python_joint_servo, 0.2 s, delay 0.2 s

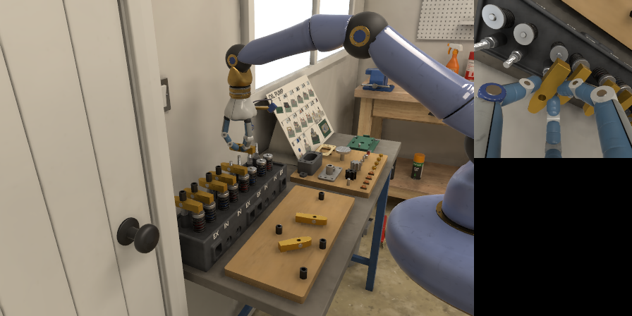R joints 4 49 5 59 -4 72 -91, 660 -20 198, 1 0 -100, -2 100 0, 19, tips 0 -25 146, 11 7 143, -12 8 144. Torso joints 579. Base. Camera 141 823 594, 49 -77 -40, -85 -52 -3
arm.servo_j([0.074, 0.852, 0.085, 1.029, -0.070, 1.249, -1.584])
arm.gripper.move(0.019)
arm.move_thumb(0.000, -0.025, 0.146)
arm.move_index(0.011, 0.007, 0.143)
arm.move_middle(-0.012, 0.008, 0.144)
torso.move(0.579)
base.move(0.000, 0.000, 0.000)

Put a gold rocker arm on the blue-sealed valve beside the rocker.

arm.servo_j([0.064, 0.827, 0.083, 1.097, -0.086, 1.179, -1.591])
arm.gripper.move(0.004)
arm.move_thumb(0.000, -0.007, 0.138)
arm.move_index(0.013, -0.002, 0.141)
arm.move_middle(-0.014, -0.002, 0.142)
